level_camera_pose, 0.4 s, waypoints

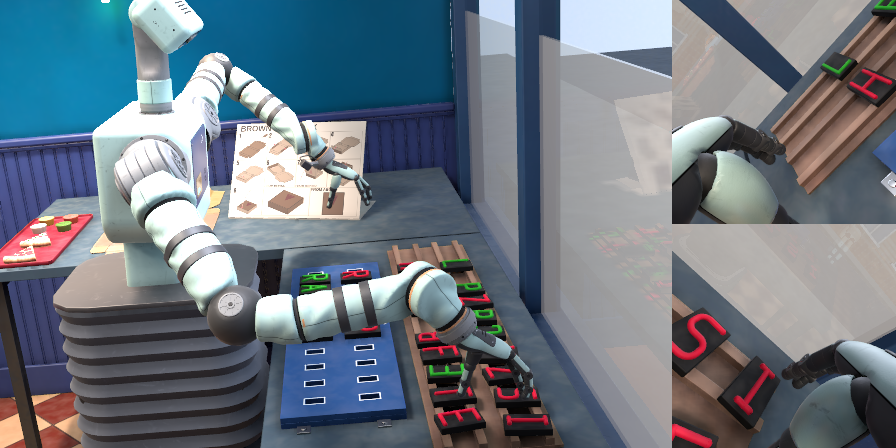R 192 656 1158, -1 100 0, 99 1 -11, 81, tips 12 -9 104, 18 86 105, 3 88 105. L -16 585 2024, 1 100 0, -100 1 -2, 81, tips 13 9 104, 18 -87 105, 3 -89 105. Base. Camera 743, -2 30 95, 100 8 0
R548664539499600500599501489081t500500500i500500500m500500500 L496646756501600500400501498081t500500500i500500500m500500500 B500500500

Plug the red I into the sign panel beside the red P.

R561673540500600501599500488080t500500501i500502500 Li500499500m500499500
